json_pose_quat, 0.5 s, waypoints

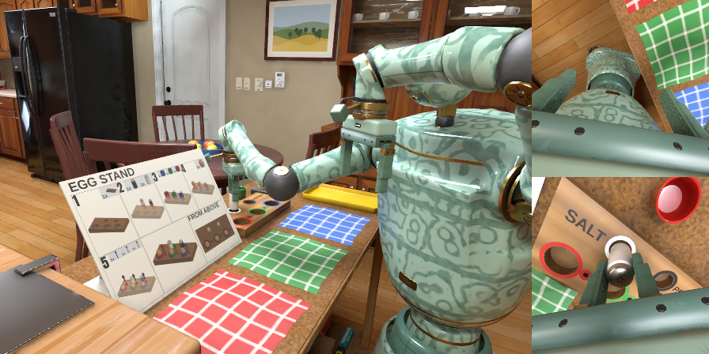R 466 -492 864, -2 0 -100, 0 -100 0, 31. L 348 13 1063, 0 0 -100, 0 -100 0, 110. Base. Camera 788 571 1252, -37 -89 -28, -93 37 4
{"right": {"position": [0.466, -0.492, 0.864], "rotation": [0.002, -1.000, 0.001, 0.012], "gripper": 0.031}, "left": {"position": [0.348, 0.013, 1.063], "rotation": [0.000, -1.000, 0.000, 0.000], "gripper": 0.110}, "base": [0.000, 0.000, 0.000]}

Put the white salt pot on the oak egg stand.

{"right": {"position": [0.466, -0.491, 0.841], "rotation": [0.006, -1.000, 0.001, 0.013], "gripper": 0.026}}
